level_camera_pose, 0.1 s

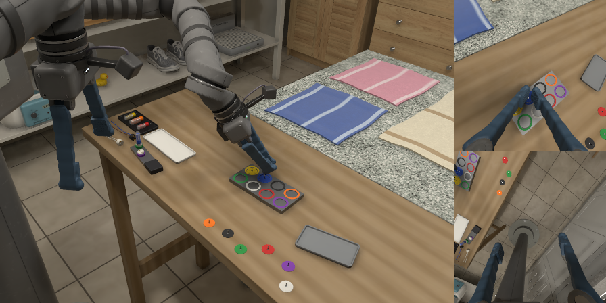R -213 379 528, 0 100 0, -9 0 -100, 124. L 96 589 775, 53 85 0, 0 0 -100, 5. Camera 1487, 0 58 82, 100 0 0
R447595382500600500491500400124 L524647444553585500500500400005

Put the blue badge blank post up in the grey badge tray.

L524652444553585500500500400007
